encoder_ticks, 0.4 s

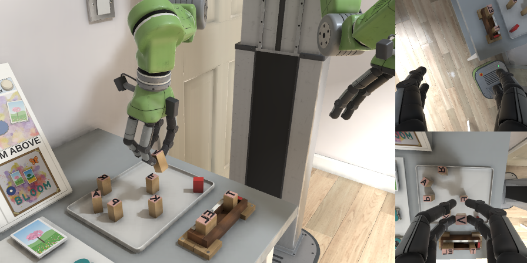R joints -22 -2 56 46 124 134 -26, 493 -63 116, -5 -15 -99, -100 5 5, 15, tips 18 -16 147, 18 15 146, -18 17 147, -18 -17 147. L joints 36 -32 52 106 125 161 143, 365 323 209, 26 -14 -96, -47 -88 0, 126, tips 18 74 147, 18 -74 147, -18 -74 147, -18 74 147. Torso joints 801. Camera 1004 335 485, -78 -44 -45, -50 87 0
1799,2022,2686,2569,3456,3567,1749,15,18,-16,147,18,15,146,-18,17,147,-18,-17,147,2459,1685,2636,3259,3475,3883,3677,126,18,74,147,18,-74,147,-18,-74,147,-18,74,147,801

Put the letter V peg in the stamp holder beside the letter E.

1715,1998,2672,2622,3534,3401,1559,15,18,-16,147,18,16,146,-18,10,144,-18,-9,144,2459,1685,2636,3259,3476,3883,3677,126,18,74,147,18,-74,147,-18,-74,147,-18,74,147,801
